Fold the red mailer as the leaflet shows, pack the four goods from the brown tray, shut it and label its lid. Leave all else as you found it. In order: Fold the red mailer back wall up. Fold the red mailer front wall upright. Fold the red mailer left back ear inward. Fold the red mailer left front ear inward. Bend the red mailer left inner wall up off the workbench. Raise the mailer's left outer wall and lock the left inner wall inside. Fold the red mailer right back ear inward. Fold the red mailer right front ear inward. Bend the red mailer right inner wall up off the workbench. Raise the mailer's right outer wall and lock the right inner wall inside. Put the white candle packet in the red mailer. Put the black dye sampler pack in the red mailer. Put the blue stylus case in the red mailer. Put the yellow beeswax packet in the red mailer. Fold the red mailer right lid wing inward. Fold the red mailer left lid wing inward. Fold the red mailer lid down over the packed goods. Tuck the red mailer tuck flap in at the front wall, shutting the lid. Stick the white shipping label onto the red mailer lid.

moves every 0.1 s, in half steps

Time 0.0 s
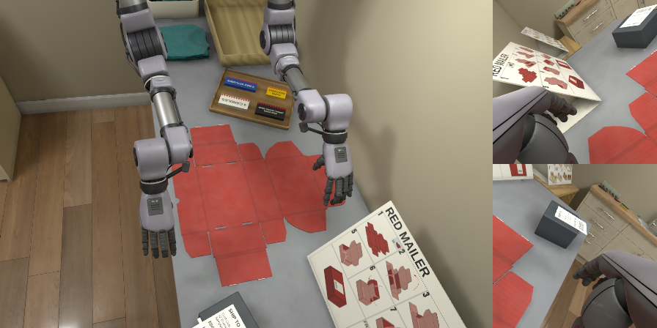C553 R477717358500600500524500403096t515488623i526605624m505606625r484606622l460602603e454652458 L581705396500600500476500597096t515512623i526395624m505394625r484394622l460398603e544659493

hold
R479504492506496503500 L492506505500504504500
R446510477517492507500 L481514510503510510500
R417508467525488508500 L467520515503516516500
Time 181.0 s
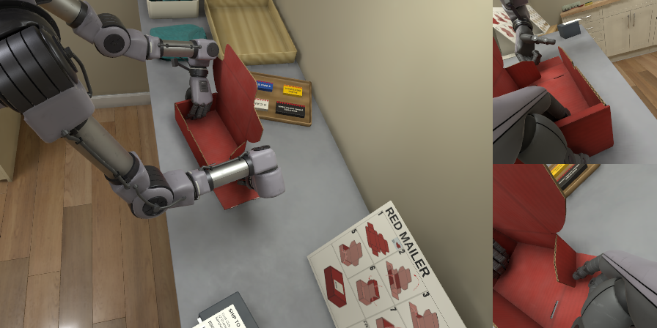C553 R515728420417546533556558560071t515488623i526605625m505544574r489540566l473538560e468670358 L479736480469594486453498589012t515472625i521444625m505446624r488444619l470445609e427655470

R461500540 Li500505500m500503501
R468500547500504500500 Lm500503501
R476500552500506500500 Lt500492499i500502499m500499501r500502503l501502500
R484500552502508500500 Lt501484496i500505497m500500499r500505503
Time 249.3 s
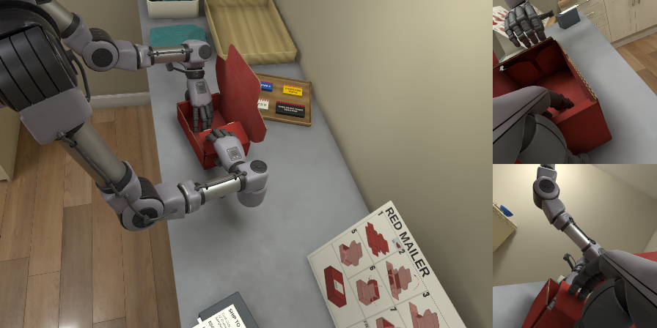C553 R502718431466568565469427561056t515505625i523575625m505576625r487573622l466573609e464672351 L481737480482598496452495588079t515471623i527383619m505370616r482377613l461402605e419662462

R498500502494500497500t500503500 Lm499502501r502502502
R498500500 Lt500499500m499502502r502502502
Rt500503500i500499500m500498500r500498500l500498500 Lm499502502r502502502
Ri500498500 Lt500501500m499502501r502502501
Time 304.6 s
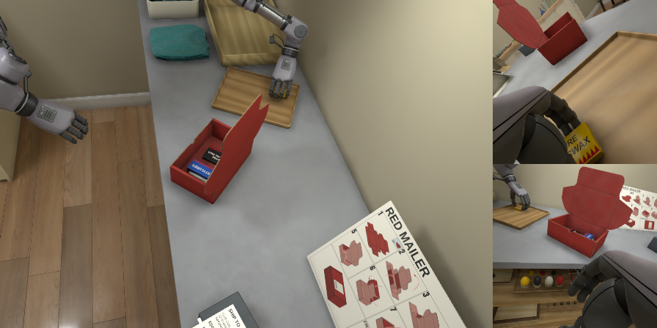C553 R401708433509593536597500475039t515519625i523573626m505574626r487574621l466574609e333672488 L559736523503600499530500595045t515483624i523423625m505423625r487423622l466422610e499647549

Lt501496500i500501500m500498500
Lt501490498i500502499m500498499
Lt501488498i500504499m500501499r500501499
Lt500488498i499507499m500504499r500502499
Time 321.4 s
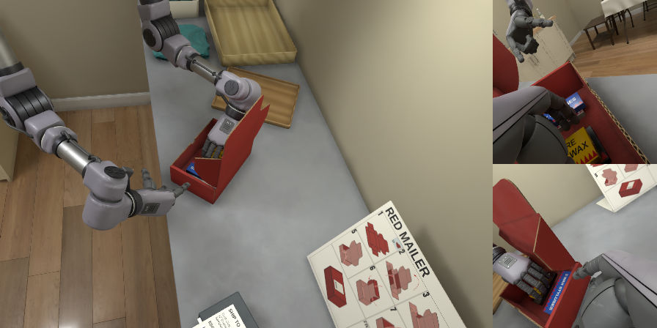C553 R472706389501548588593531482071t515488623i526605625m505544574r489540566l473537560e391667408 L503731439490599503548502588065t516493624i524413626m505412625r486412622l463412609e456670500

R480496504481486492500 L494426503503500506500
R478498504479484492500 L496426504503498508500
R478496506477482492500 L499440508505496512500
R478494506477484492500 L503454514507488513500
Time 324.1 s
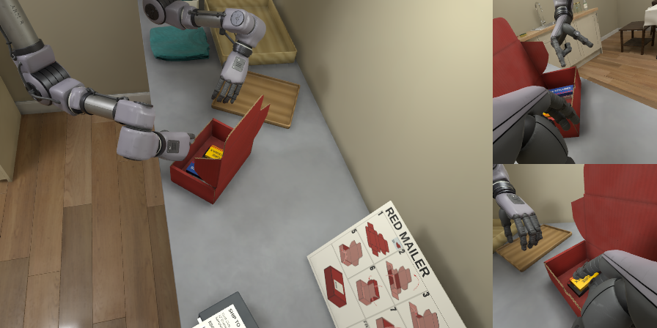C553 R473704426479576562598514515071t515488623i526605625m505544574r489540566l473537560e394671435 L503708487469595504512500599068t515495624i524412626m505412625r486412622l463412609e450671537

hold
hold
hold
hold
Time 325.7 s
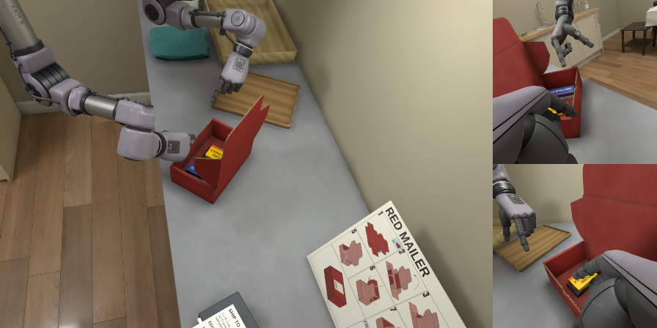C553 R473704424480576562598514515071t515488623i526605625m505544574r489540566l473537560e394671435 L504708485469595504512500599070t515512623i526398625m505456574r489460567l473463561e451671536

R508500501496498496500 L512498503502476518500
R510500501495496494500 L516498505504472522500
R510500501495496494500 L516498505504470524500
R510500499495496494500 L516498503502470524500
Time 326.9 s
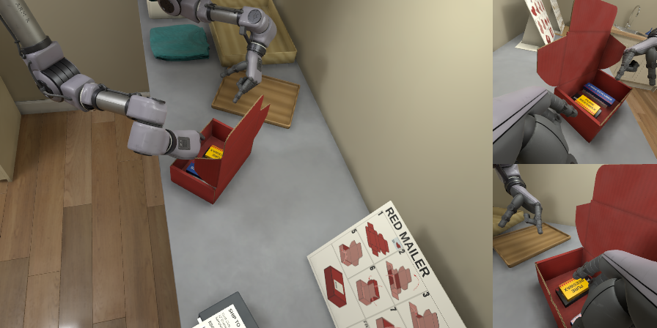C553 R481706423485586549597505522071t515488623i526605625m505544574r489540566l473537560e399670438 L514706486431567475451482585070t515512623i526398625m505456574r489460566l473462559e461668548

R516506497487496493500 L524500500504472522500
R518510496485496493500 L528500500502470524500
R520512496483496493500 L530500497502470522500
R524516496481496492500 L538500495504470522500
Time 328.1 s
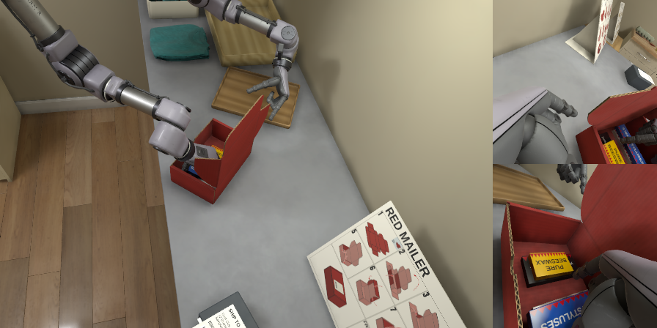C553 R496731418498600506596500527071t515488623i526605625m505544574r489540566l473537560e408668450 L539705468428547449431461562070t515512623i526398625m505456574r489460566l473462559e484649533

R500552498 L474500460
R498544500 L476502480
R500532500 L492500495
R502516502
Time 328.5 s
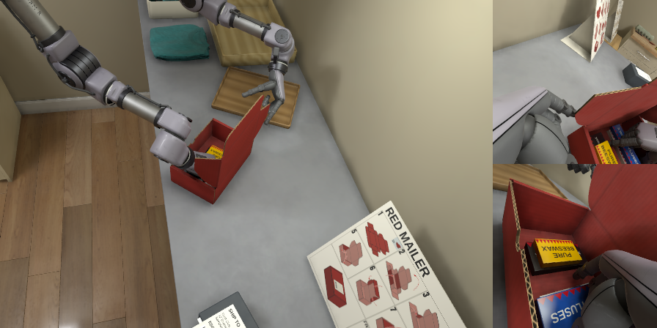C553 R496738418498600506596500527073t515486622i526605625m505544574r489540566l473537560e410667448 L535705464428547449431461561070t515512623i526398625m505456574r489460566l473462559e480652531

L500500500
Rt499503501
Rt499504501
hold
hold
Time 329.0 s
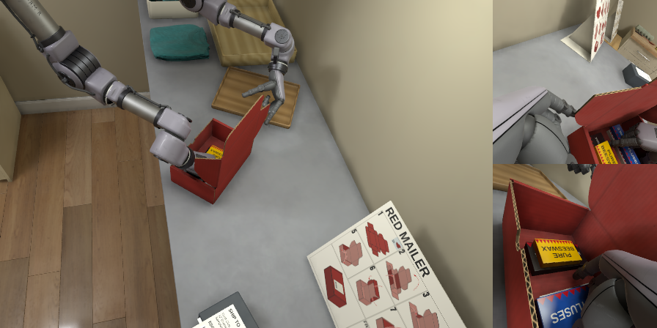C553 R496738418499600506596499527073t516485622i526604625m505544574r489540566l473537560e409667448 L535705464428547449431461561070t515512623i526398625m505456574r489460566l473462559e480652531

Rt499505502
Rt499506502
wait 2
Rt498507502
Ri500501499
hold
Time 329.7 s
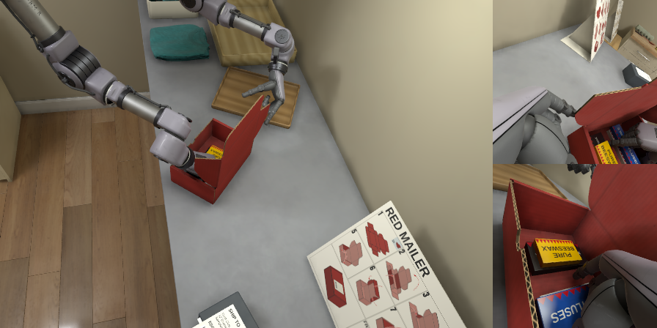C553 R496738418499600506596500527073t515486622i526605625m505544574r489540566l473537560e409667448 L535705464428547449431461561070t515512623i526398625m505456574r489460566l473462559e480652531

Rt498507502
Rt498508502
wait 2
Rt499508502i500497501
Ri500495501
Rt498509502i499493502
Ri499492503
Ri499490503
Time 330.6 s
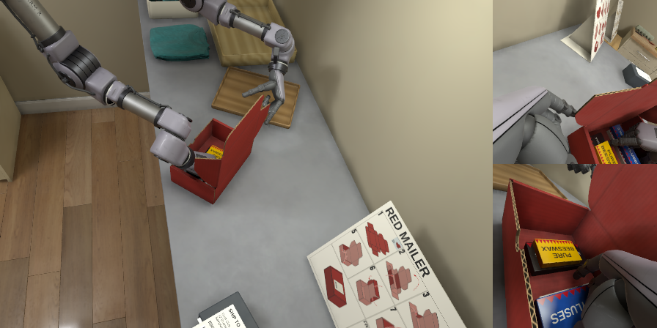C553 R496738418499600506596500527071t514487623i526604624m505544574r489540566l473537560e409667448 L535705464428547449431461561070t515512623i526398625m505456574r489460566l473462559e480652531

Ri499489503
Rt500508502i499488503
Rt500506501i499488503
Rt500505501
hold
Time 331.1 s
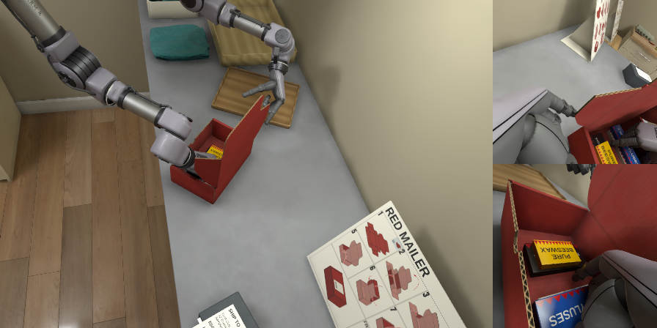C553 R497737418499600506596499527068t514489623i525601626m505544574r489540566l473537560e410667448 L535705464428547449431461561070t515512623i526398625m505456574r489460566l473462559e480652531

R492514501498502502500t501504500
hold
hold
Rt501503501
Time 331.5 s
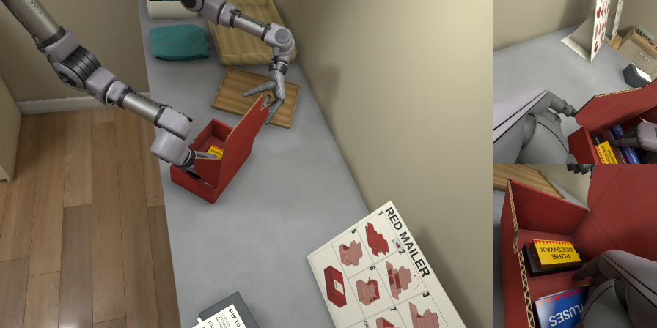C553 R497737418500600505596499526067t514489622i525601626m505544574r489540566l473537560e409667448 L535705464428547449431461561070t515512623i526398625m505456574r489460566l473462559e480652531

R492514501500500502500t501503501 L492502503
R492516501 L474502506
Rt501503501 L457502510
R490518501t501504501 L449502514501500506500
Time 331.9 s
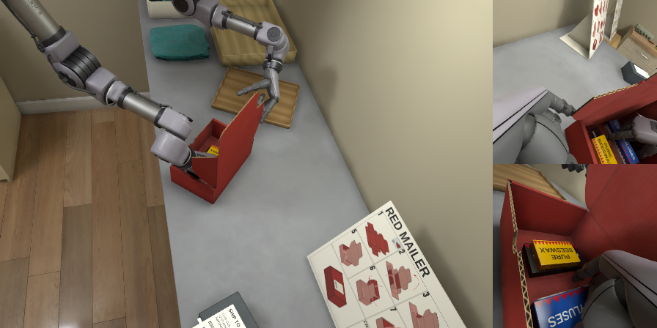C553 R497737418500600505596499527067t515489622i525599626m505544574r489540566l473537560e410667448 L530705466428547449431461561071t515512623i526396625m505456574r489460566l473462559e474658534

L449502513499502512500i500498499
L448504505497502512500
Ri499492501 L447506495495502510500
Ri499493501 L448508482488500505500
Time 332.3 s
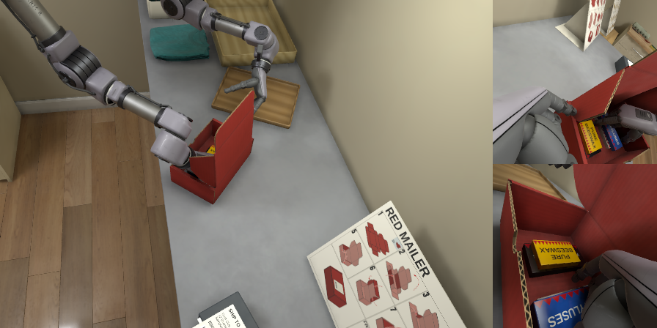C553 R497737418500600505596499527067t515489623i525600626m505544574r489540566l473537560e410667448 L519706466425541448434457562071t515512623i526395625m505456574r489460566l473462559e465664537

Rt501503500 L456508476482496502500
L459506469482492502500
Ri499491502 L467502463486486501500
L476502456488482499500
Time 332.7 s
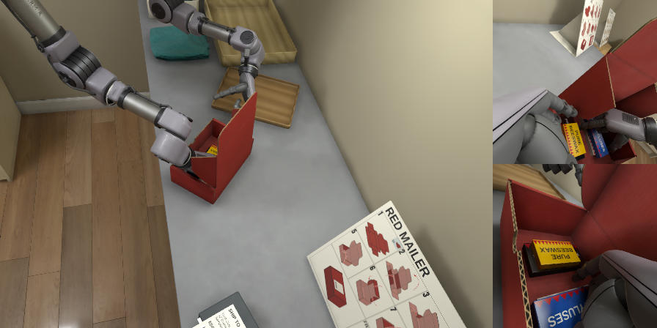C553 R497737418500600505596499527068t515489622i525600626m505544574r489540566l473537560e410667448 L512706459430534438429464561070t515512623i526397625m505456574r489460566l473462559e456669537

L484502457490482499500i500497499
L490500459494484499500
Rt501503501 L497500462498486498500i500495498
L501500464498488496500
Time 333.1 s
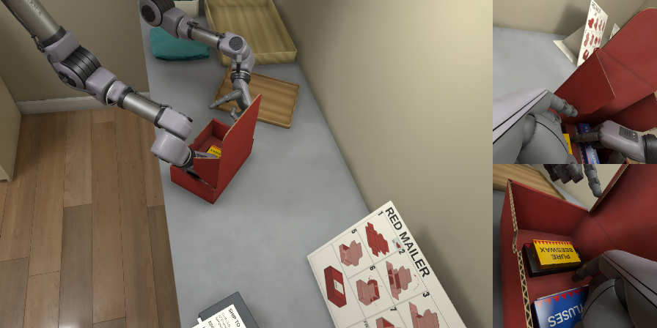C553 R497737418500600505596499527068t515489622i525600626m505544574r489540566l473537560e410667448 L511706450438532428422468553070t515512623i526397625m505456574r489460566l473462559e448671533

Rt502503501 L502500474498490496500i500495498
L498500496500500500500
L498500518502510502500
Rt501503501 L498502528502514504500i500494498
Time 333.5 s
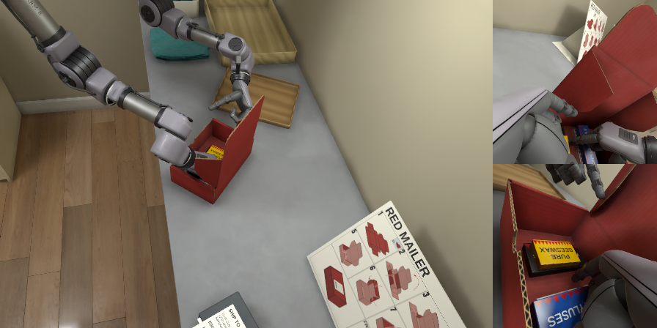C553 R497737417500600505596499527067t515489623i525599626m505544574r489540566l473537560e410667448 L511706450437533430423468554070t515512623i526397625m505456574r489460566l473462559e448670532

L501500532502514504500
L505498538504516502500
L509498539508518501500i500497498
L518498541510516501500
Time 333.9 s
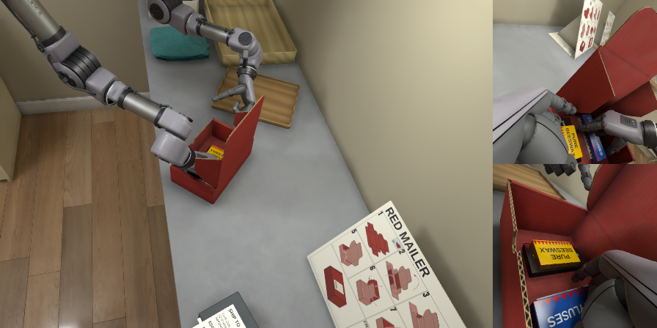C553 R497737417500600505596499527067t515489623i525599626m505544574r489540566l473537560e410667448 L512706457429534438429465561073t515512623i526392624m505456574r489460566l473462559e454669536

L526498540508514499500i500499499
L531500535i500499499
L533502537i500499500
L530500548i500499500
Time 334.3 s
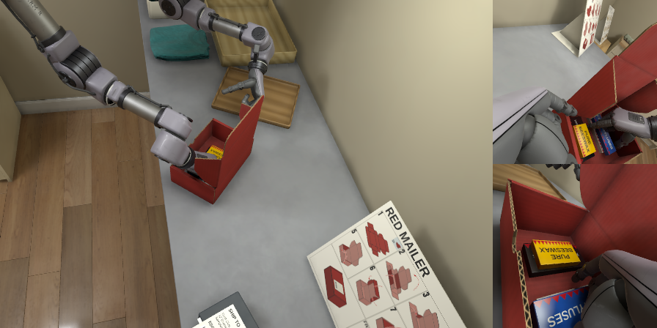C553 R497737417500600505596499527067t515489623i525599626m505544574r489540566l473537560e410667448 L520706467426536443433463564071t515512623i526395625m505456574r489460566l473462559e463666540

L525500552
L513502533
hold
hold
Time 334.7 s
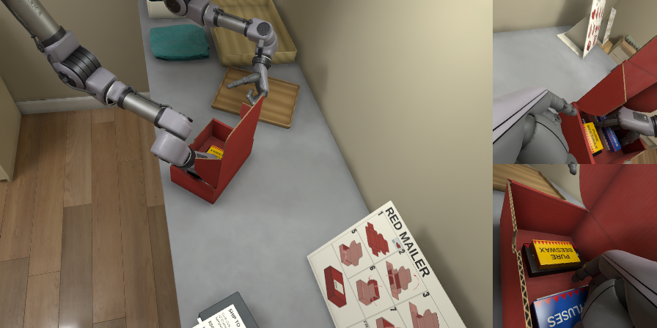C553 R497737417500600505596499527067t515489623i525599626m505544574r489540566l473537560e410667448 L522706473426536443433463564071t515512623i526396625m505456574r489460566l473462559e466665545

hold
hold
hold
L496502500
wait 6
Rt500503500
hold
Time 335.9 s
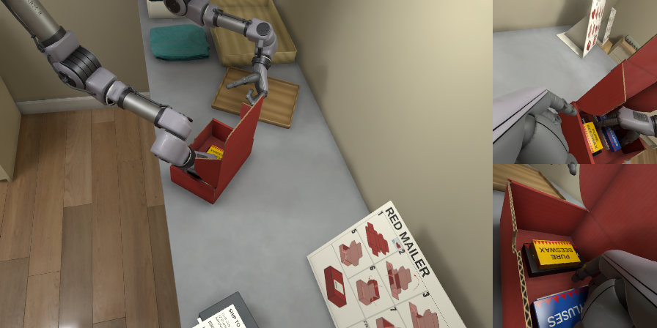C553 R497737417500600505596499527067t515489623i525599626m505544574r489540566l473537560e410667448 L522706472426536443433463564071t515512623i526396625m505456574r489460566l473462559e466665544

hold
Rt500504501
Rt500503501
hold
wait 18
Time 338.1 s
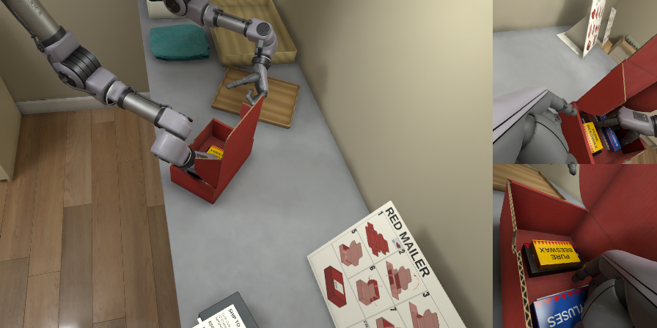C553 R497737417500600505596499527067t515489623i525599626m505544574r489540566l473537560e410667448 L522706473426536443433463564071t515512623i526396625m505456574r489460566l473462559e466665544

R490488503
R488458503
R494430505502502502500t500499500i500501500 L498500500
R495418507506504501500t500497500i501511498
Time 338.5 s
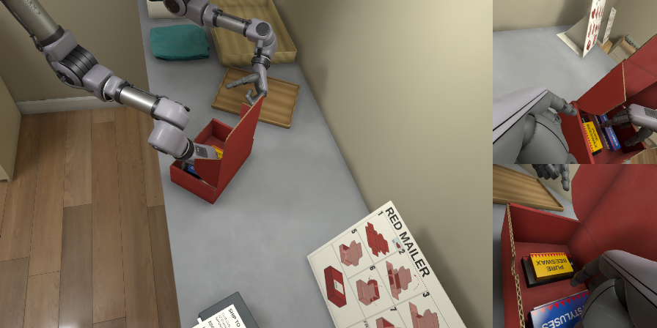C553 R495726418499600506597499526063t515491623i525594627m505544574r489540566l473537560e407669450 L522706473426536443433463564071t515512623i526396625m505456574r489460566l473462559e466665544

R481420514514506505500t500497500i501512497
R470426519523508508500t500498500
R461438515529512510500i500504499
R457452510533514511500
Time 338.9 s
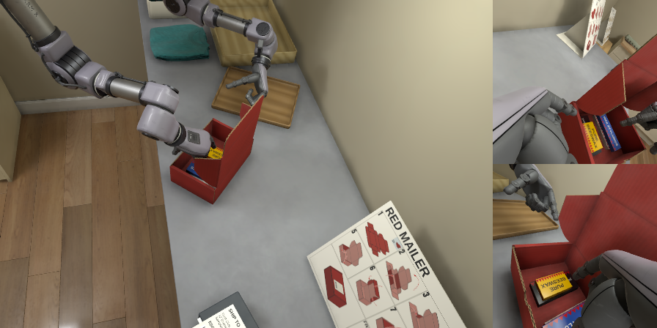C553 R488711422495597523598501518071t515488623i526605625m505544574r489540566l473537560e403670452 L522706473426536443433463564071t515512623i526396625m505456574r489460566l473462559e466665544

R454470504533514511500
R452480500535514511500
R453488496535516511500
R457494494531514511500
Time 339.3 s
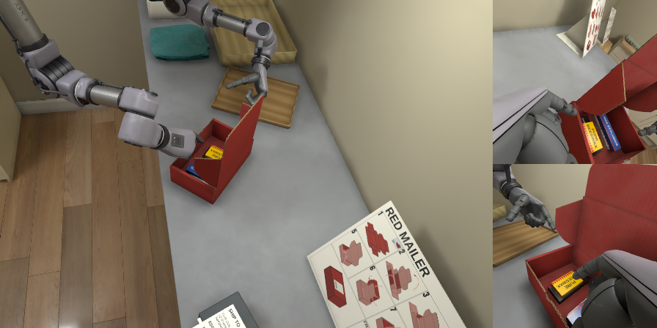C553 R478707423492588547600506507071t515488623i526605625m505544574r489540566l473537560e394673444 L522706473426536443433463564071t515512623i526396625m505456574r489460566l473462559e466665544

R474498496519508506500
hold
hold
hold
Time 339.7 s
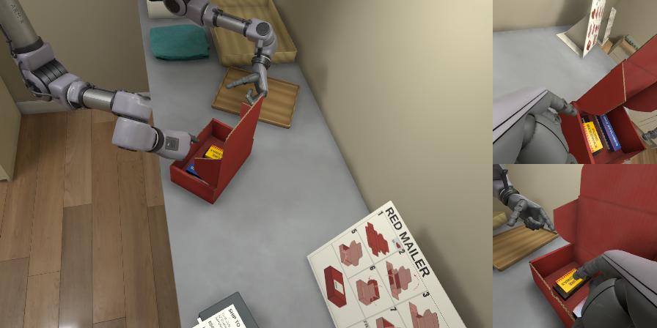C553 R476707423491585552600507505071t515488623i526605625m505544574r489540566l473537560e390673441 L522706473426536443433463564071t515512623i526396625m505456574r489460566l473462559e466665544

hold
hold
L500500502 B500499500
L503500506 B500497499
L505500512 B500495499
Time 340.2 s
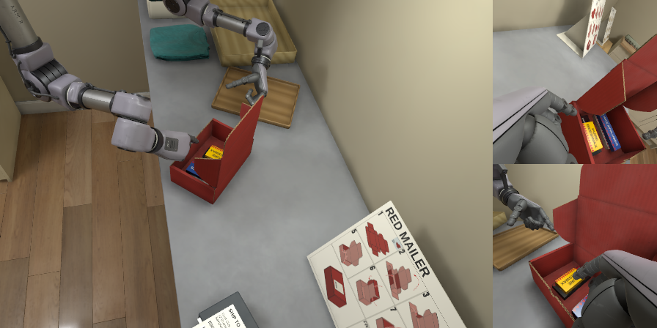C553 R475707422491585552600507505071t515488623i526605625m505544574r489540566l473537560e390673441 L522706473426536444433463564071t515512623i526396625m505456574r489460566l473462559e466665544

L509500515 B500493498
L512500521 B500491498
L512500525500498500500 B499489497
L514502527 B499487497
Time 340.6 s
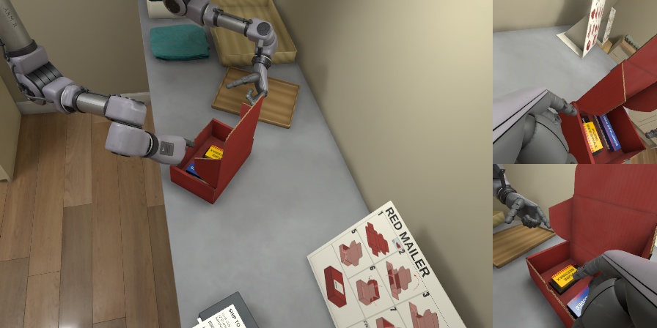C553 R473706419492585552600507505071t515488623i526605625m505544574r489540566l473537560e388673437 L522706473426536444433463564071t515512623i526396625m505456574r489460566l473462559e466665543

L515502531 B499486497
L519500532500498500500 B500485497
L517500535 B500485496
L517500535 B499485496
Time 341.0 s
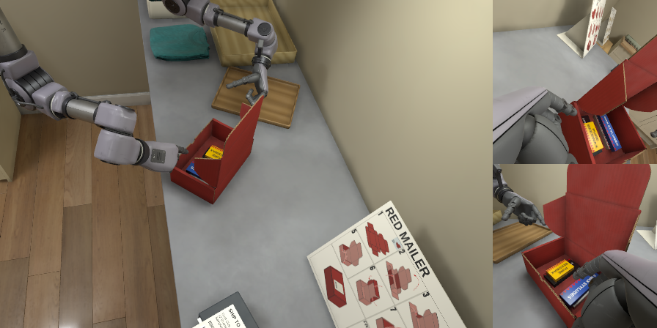C553 R468707412492585552600507504071t515488623i526605625m505544574r489540566l473537560e384673432 L522706473426536444433463564071t515512623i526396625m505456574r489460566l473462559e465663542

L517500531 B499485496
L517500531500498500500 B499486497
L512500525 B499488497
L510500525 B500490498
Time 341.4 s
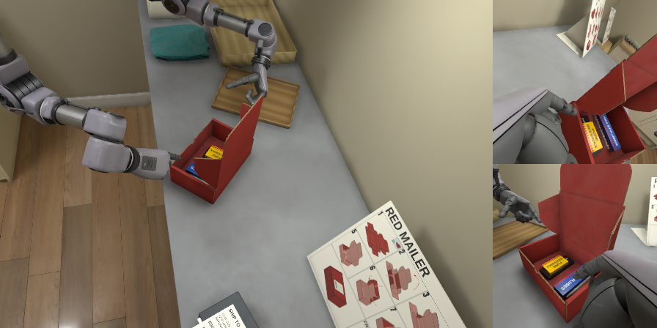C553 R464707406493585553600507503071t515488623i526605625m505544574r489540566l473537560e380673427 L522706473426536444433463564071t515512623i526396625m505456574r489460566l473462559e465662539

L510500519 B500491498
L509500513 B500493498
L505500508 B500496499
hold
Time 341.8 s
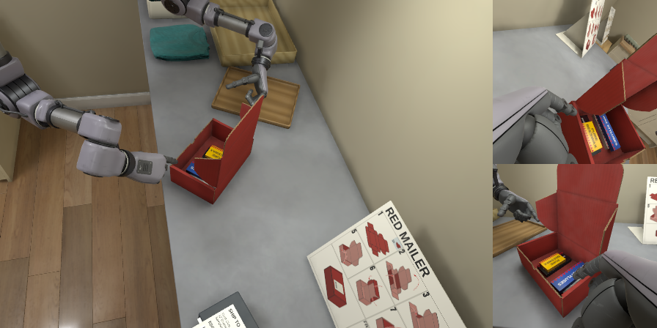C553 R462707403493585553600507502071t515488623i526605625m505544574r489540566l473537560e378673424 L522706472425536444433463565071t515512623i526396625m505456574r489460566l473462559e465660538

L502500502
hold
hold
hold
R505496486512508501500t500503501i500497501 L500498498498498498500t500492501i500504501
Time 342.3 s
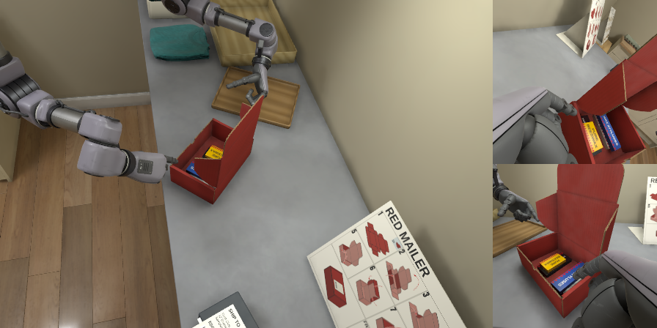C553 R463707403493585553600507502071t515488623i526605625m505544574r489540566l473537560e378673424 L522706473426536444433463564071t515512623i526396625m505456574r489460566l473462559e466660538

R508492473526516502500t500506501i499493501 L500498498496498496500t500489501i499507501
R511490465530520503500t500509501i499490501 L501496494493498495500t500487501i499509500
R513490469530520503500t500511500i499490500 L503494494493496495500t500489500i499507499
R519490470530520501500t500511500i499491500 L505496492495496494500t500489500
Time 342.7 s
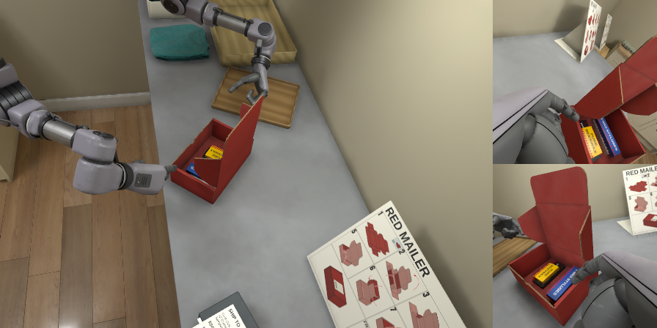C553 R465704398499572570599510491056t515498624i525594626m505544574r489540566l473537560e376671414 L523705472428536441431468564051t515498624i525408627m505456574r489460566l473462559e464661539

R521492470530520503500t500511500i499490500 L505496490495498494500t500494500i500505499
R527490469530520503500t499506500i499491500 L509492483493498495500t500495500i499507500
R534490473530518501500t500506500i500496500 L510490481493498495500t500497500i500505500
R542490474530520503500t500501500i500501500 L512488475493496495500i500505500
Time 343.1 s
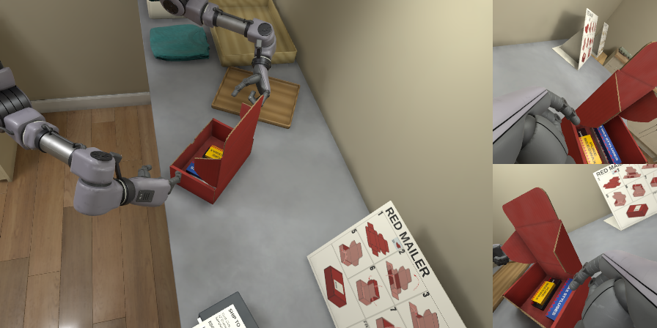C553 R471701392509553584597515480040t515508624i524583626m505544574r489540566l473537560e380667406 L524704468431537438428473565040t515490624i524415626m505456574r489460566l473462559e464661538

R552488477528520504500t500510500i499492499m500500499r500500499l500501499 L517486466495496494500t500496500i500504500
R567486484522516502500t499500500i500499500m500500501r500500501 L525484460496498496500t501485499i499515499m500500497r500500498l500500498
R579486489516510501500t500502500i500497500m500500501r500500501 L528480453496498496500t500501500i500501500m500501500r500499500l500500501
R586488496508506501500t500498500i500503500 L532478451m500500501r500500501l500500501
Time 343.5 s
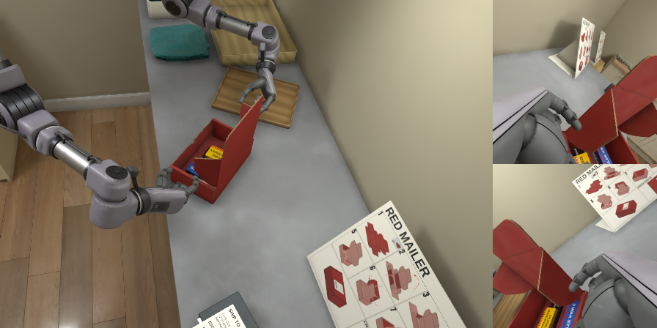C553 R483698389518539590594521472035t515512624i524581626m505544574r489540566l473538559e392660402 L528701461433537436427477564027t516482624i523424625m505456573r489460565l473462558e468658531

R583492507i500501500 L532480453r500500501l500500501
R571494514r500500499 L526484456t500503500
R556496517m500500499 L516490458
R534500521 L501496464
